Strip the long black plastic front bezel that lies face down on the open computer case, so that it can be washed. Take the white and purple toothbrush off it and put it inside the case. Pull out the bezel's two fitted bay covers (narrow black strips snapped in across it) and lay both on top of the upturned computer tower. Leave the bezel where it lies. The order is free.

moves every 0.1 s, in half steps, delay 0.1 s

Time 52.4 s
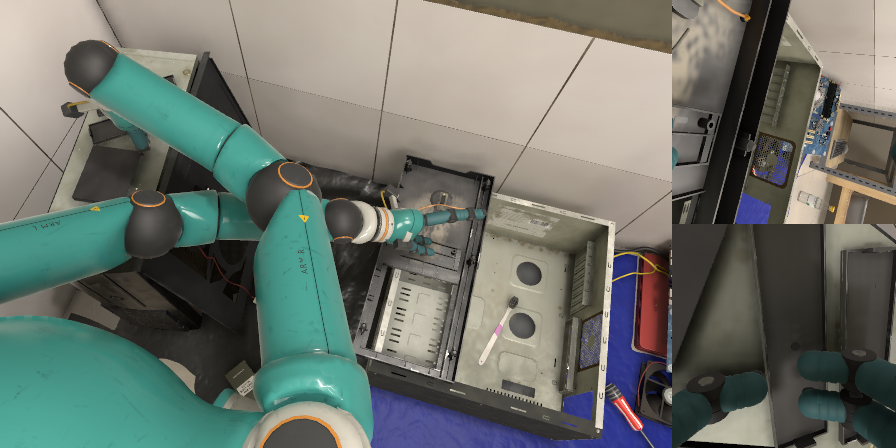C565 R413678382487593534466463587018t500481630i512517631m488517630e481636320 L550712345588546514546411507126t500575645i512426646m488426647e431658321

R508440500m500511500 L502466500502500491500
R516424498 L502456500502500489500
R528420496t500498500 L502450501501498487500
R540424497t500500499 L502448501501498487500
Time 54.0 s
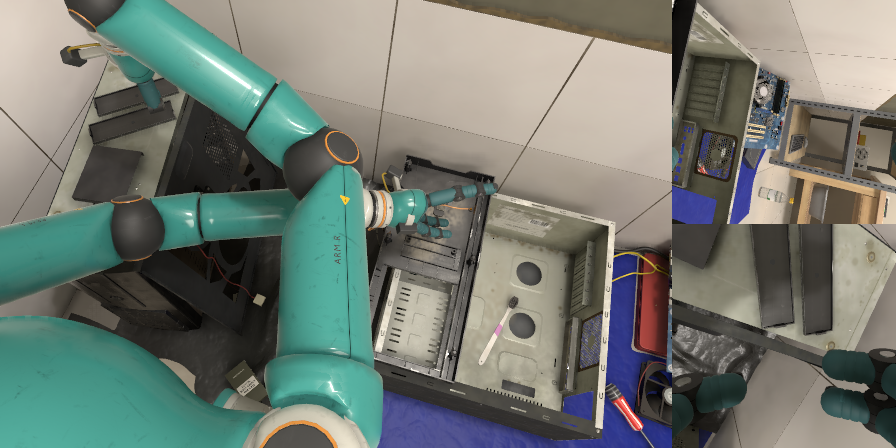C565 R428650380487593534466464587039t500471629i512528630m488527631e494624324 L551692345594531515531405505126t500575645i512426646m488426647e424664323

hold
hold
hold
hold
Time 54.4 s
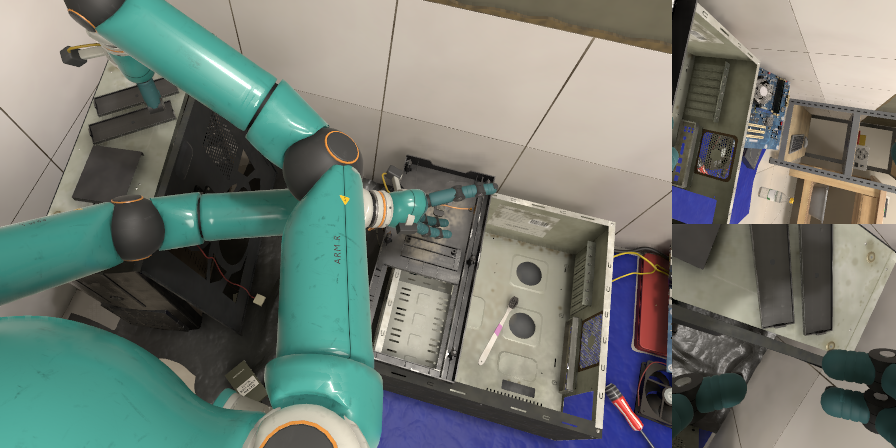C565 R428650380487593534466464587039t500471629i512528630m488527631e494624324 L551692345594531515531405505126t500575645i512426646m488426647e424664322

done
